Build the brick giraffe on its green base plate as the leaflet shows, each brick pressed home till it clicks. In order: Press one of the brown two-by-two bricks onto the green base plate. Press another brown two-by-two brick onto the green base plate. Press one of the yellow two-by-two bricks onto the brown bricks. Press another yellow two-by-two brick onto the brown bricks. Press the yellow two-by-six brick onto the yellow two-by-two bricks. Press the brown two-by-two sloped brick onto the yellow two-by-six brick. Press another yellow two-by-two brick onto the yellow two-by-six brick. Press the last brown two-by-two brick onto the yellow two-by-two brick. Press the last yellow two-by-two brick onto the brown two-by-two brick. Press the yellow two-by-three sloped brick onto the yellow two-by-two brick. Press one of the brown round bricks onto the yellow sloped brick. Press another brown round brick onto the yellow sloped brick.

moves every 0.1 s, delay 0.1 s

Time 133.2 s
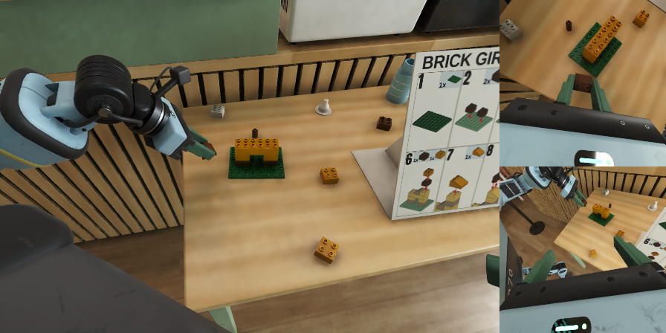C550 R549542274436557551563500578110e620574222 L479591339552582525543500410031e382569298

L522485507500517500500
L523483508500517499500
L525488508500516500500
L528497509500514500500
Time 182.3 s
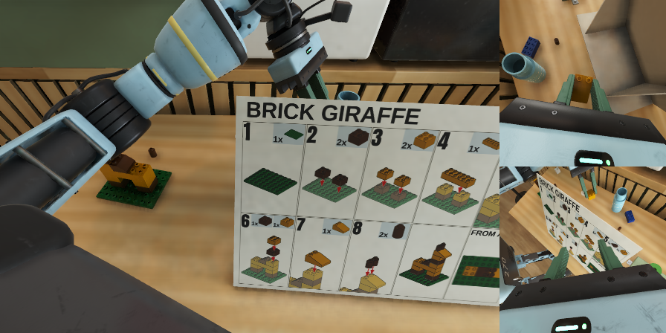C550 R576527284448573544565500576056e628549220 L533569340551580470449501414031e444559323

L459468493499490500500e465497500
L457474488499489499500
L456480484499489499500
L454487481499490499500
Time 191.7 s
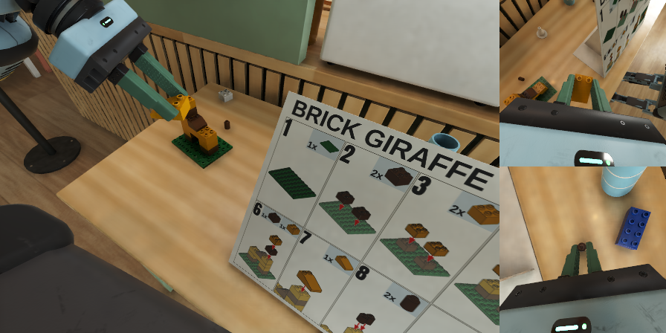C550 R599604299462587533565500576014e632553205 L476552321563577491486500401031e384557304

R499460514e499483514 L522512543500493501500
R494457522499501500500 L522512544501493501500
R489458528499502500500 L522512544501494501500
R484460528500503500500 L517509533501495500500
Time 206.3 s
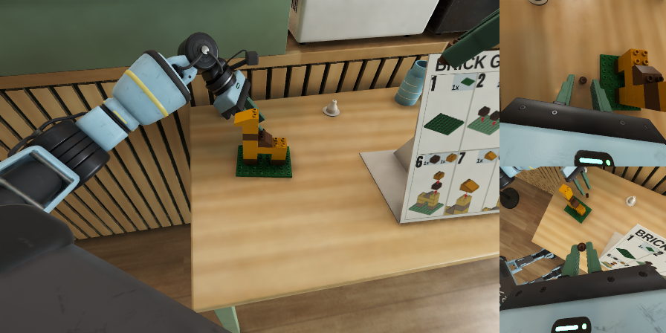C550 R553530313462587532565500576014e614518239 L508602368562578488482500402032e424574317

L503509499
L503508500
L502508500
L501505500
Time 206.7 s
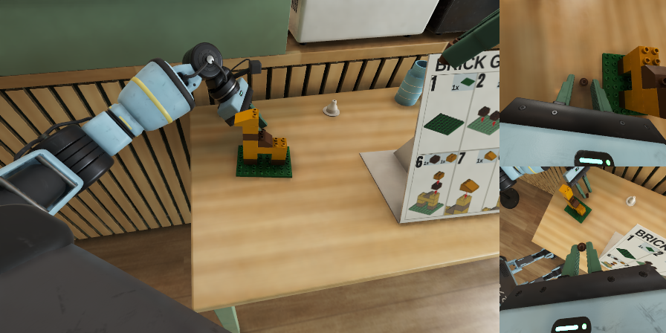C550 R553530313462587532565500576014e614518239 L509606368562578488482500402032e425576317

hold
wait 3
L500500500500500500468
hold
hold
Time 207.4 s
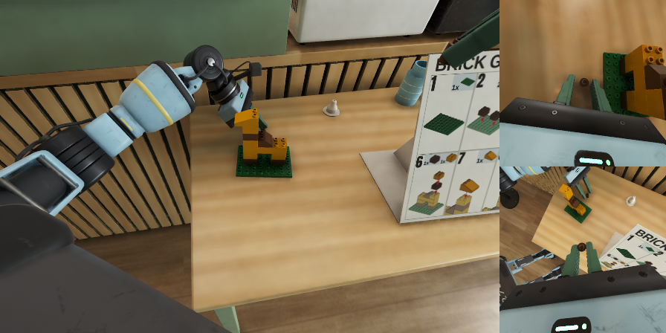C550 R553530313462587532565500576014e614518239 L509607368562578489482500402024e425577316

hold
hold
hold
L498493500
L495481501500499500500
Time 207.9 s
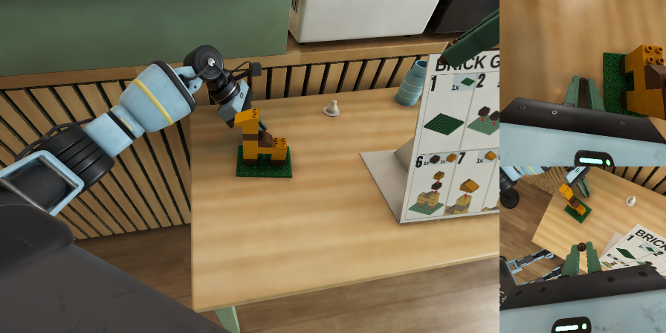C550 R553530313462587532565500576014e614518239 L509607368562578488482500402015e425577316

L486478507500495501500
L473487514500489502500
L470490513500485502500
L477482504500483502500
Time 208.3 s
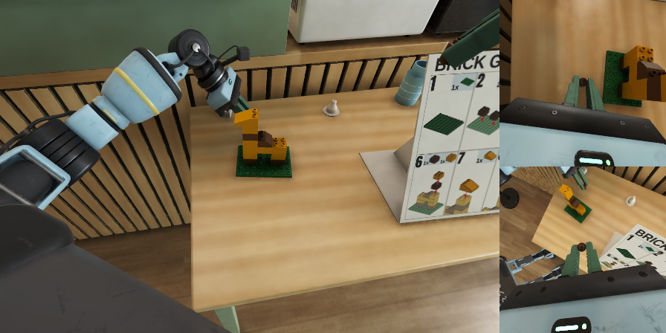C550 R553530313462587532565500576014e614518239 L501600372561579496494500400015e420574317

L486470494500482502500
L492462486500482501500
L495458482500482500500
L497456479499482499500e490490500
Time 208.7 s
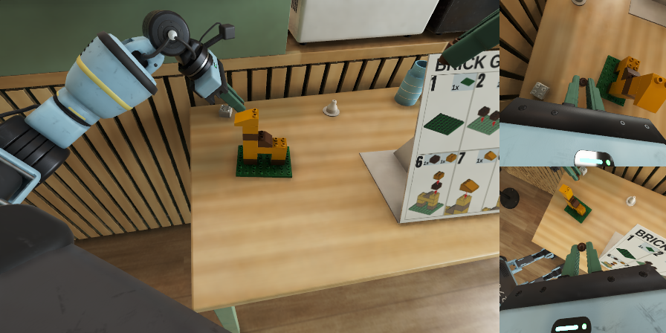C550 R553530313462587532565500576014e614518239 L495586368558580513521501402015e409571315

L499456477499483499500
L501460474500483499500
L502465470500482499500
L503473467500482499500
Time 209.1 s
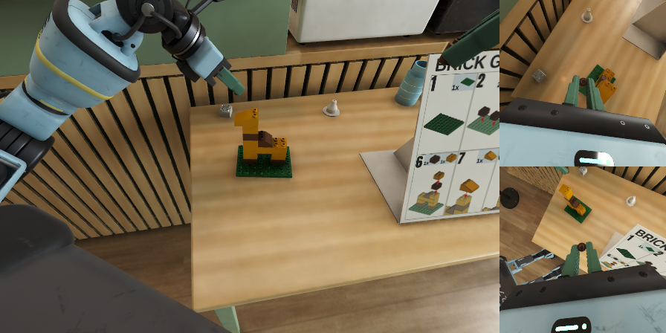C550 R553530313462587532565500576014e614518239 L495567357554579528546500411015e406566315

L505486468500483498500
L508503470500485498500
L508514479501490499500
L506518491500495500500
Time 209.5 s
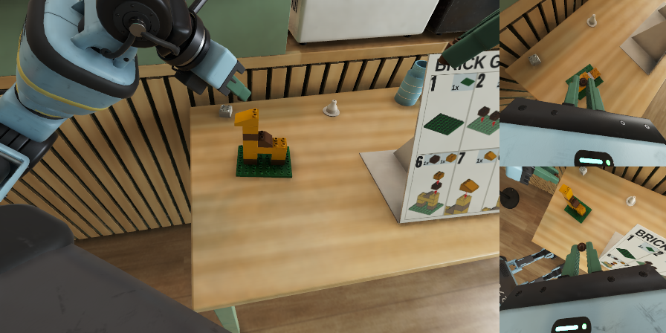C550 R553530313462587532565500576014e614518239 L497564344547578542566500425015e408564317

L503514498
hold
L500501500
hold
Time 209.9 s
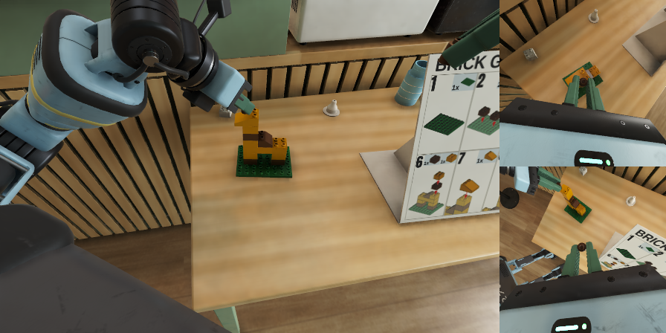C550 R553530313462587532565500576014e614518239 L498568343546578543568500427015e408567316

hold
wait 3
L506502507503500501500
L512503514505500503500
L512503513506500504500
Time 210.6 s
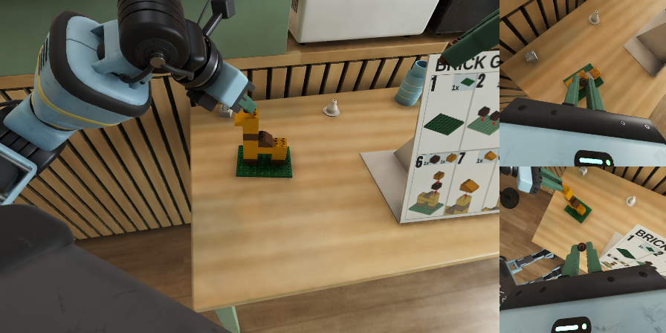C550 R553530313462587532565500576014e614518239 L500569345545577545568503427015e409567316

L508503508506500504500
L503505503
L501506501
L501505501494499502500
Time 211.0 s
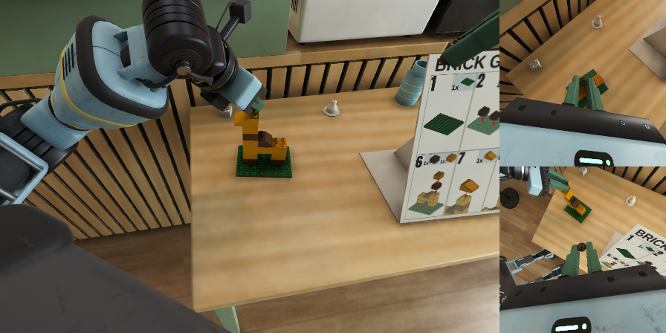C550 R553530313462587532565500576014e614518239 L503571348542576549568510427015e414567318

L501503501488499504500
L501501502487500498500
L500501502490500491500
L498501502498499487500
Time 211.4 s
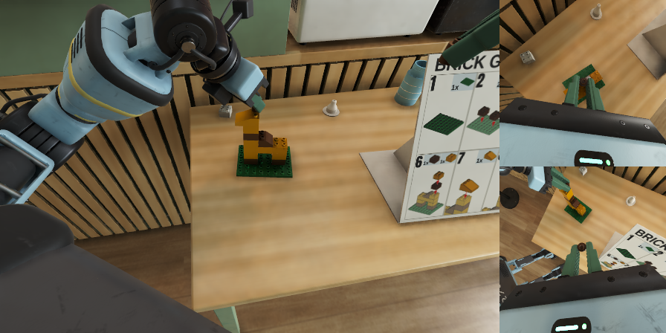C550 R553530313462587532565500576014e614518239 L503571348542583537568498427015e416566318

L497501501506499488500
L498500499512500494500
L499500498513500502500
L500501498507499508500
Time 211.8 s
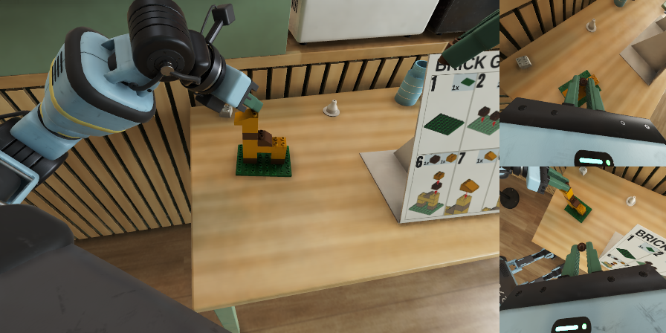C550 R553530313462587532565500576014e614518239 L503571348552572545568497427015e409571314

L501501498500499511500
L502503500495500506500
L501504501493501499500
L500505501495500498500
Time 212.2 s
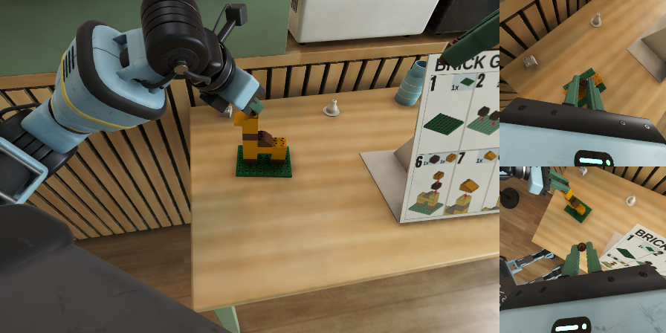C550 R553530313462587532565500576014e614518239 L503572348544578545568503427015e413569317

L500506501497500501500
L500506501499500500500
L500507500500500498500
L500507500500500499500
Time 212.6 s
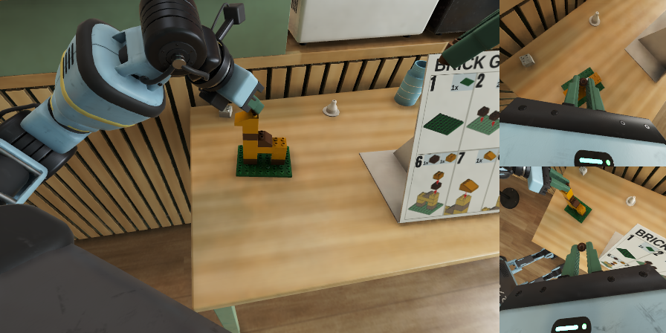C550 R553530313462587532565500576014e614518239 L503572348546577543568500427015e412569317

L500507501499500502500
hold
hold
hold
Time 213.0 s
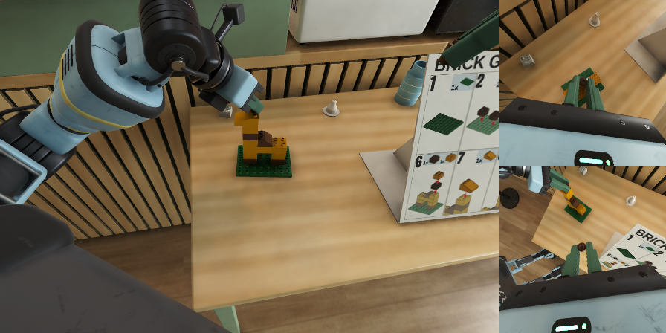C550 R553530313462587532565500576014e614518239 L503572348546577543568500427015e412569317

L500505500500500500500
L500503500500500500518
hold
hold
L501501500
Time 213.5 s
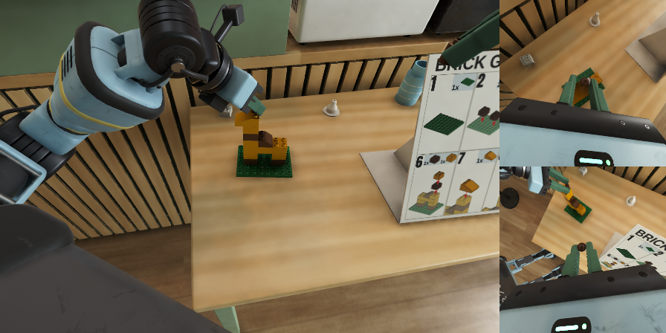C550 R553530313462587532565500576014e614518239 L503572348546577544568500427032e412570316

R498502501500501500500 L500498499
R487510507500508500500 L496488497
R475518514500515500500 L489476495
R469520516500518500500 L476474500500502500500
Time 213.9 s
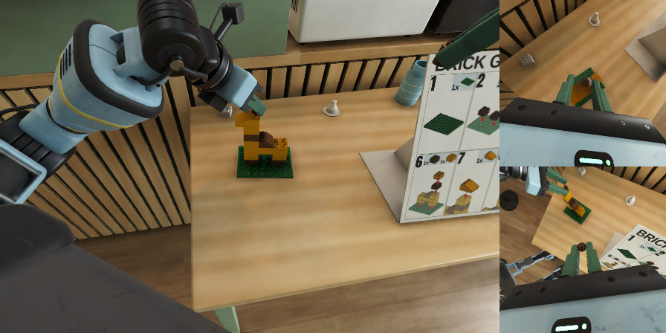C550 R550532314464587534569500573014e613518240 L502570347546577543568500427033e412569317

R469519515501518500500 L465478509500504500500
R469518514501518500500 L458487518500504500500
R469517515500518500500 L456496523500504499500
R467517515500518500500 L455498525500504499500
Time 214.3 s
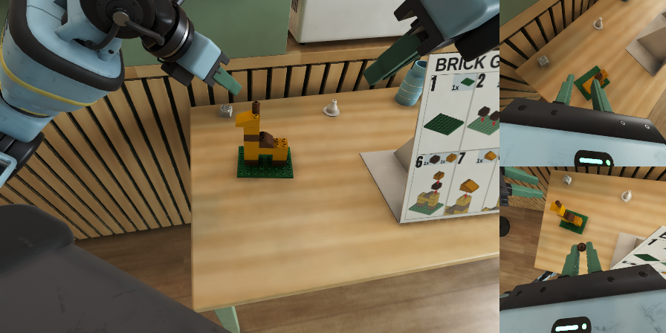C550 R537540321474587543586500551014e606516247 L489561351548577541565500424033e401563314

R466517515500518500500 L457497522501504500500
R465517516501518500500 L473497513
R464518516501518500500e459493521
R462521517500518500500e454496521
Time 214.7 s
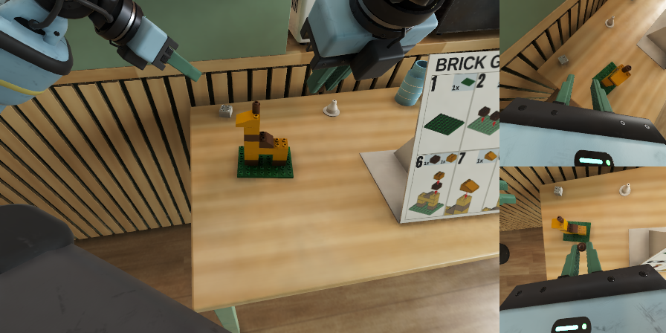C550 R522548327487587548597500526014e592514257 L472560359551577539561500421033e388561307

R461523517500517500500e451502521
R467527516501513500500e458507517
R477530515501509500500
R488526511
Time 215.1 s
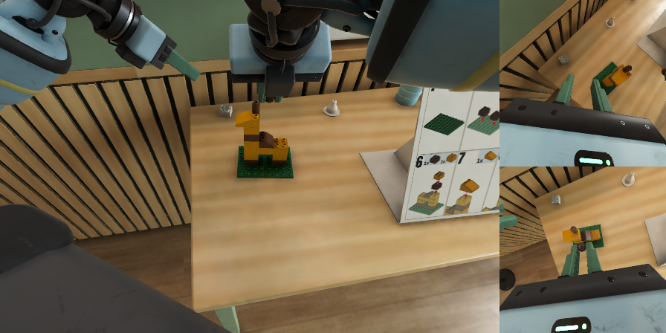C550 R506558335499587550600500502014e572514265 L472560359551577539561500421033e388561307

R495519506500501500500
R499510502
hold
hold
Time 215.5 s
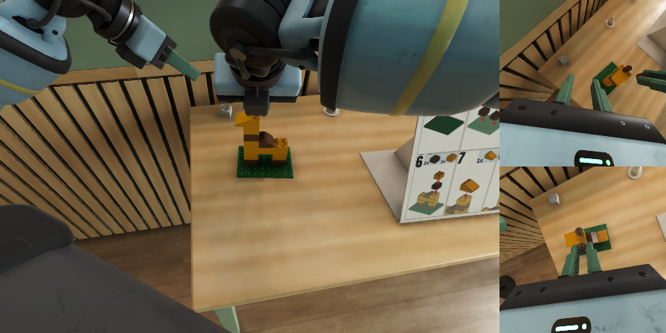C550 R502567338501587550600500498014e566518268 L472560359550577539561500421033e388560307

hold
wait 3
Re502506501
Re501518505
R500501500e502527506
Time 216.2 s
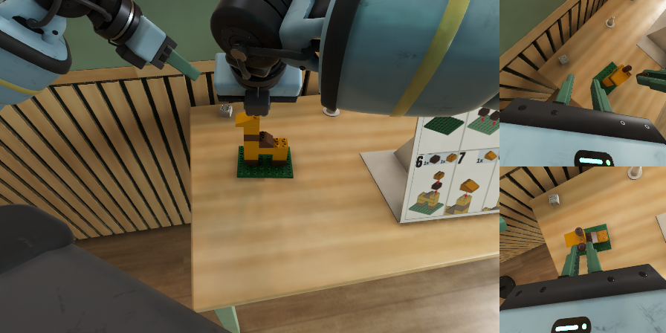C550 R502567338501587550600500498014e567519268 L472560359551577539561500421033e388561307

Re501527506
Re499526504
Re497527504
R500502504500500497500e492518503
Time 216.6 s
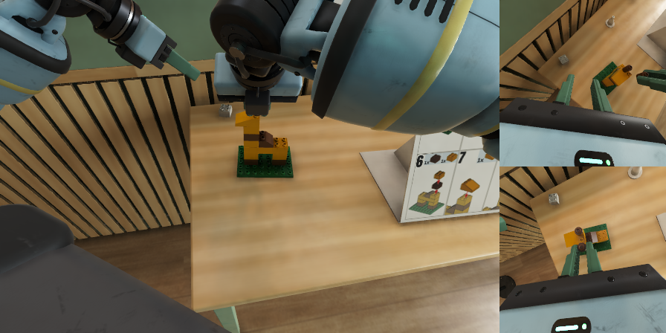C550 R502567338501587550600500498014e567531270 L472560359551577539561500421033e388561307

R500506510500499494500
R499505511500499493500
R499507508500499492500e485502502
R500507504e490505502
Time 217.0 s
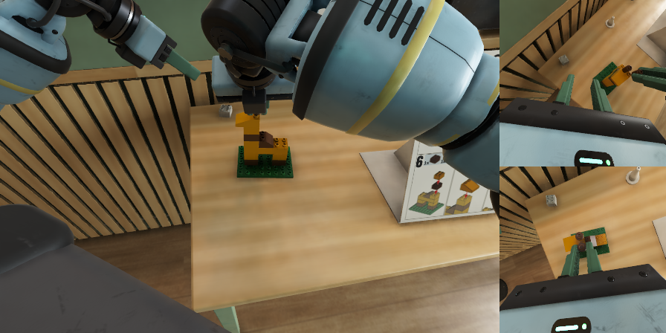C550 R502568341507587550600493499014e562535272 L472560359551577539561500421033e388560307

R500507501500500498500e496505501
R500504500
R498503500
R498503500
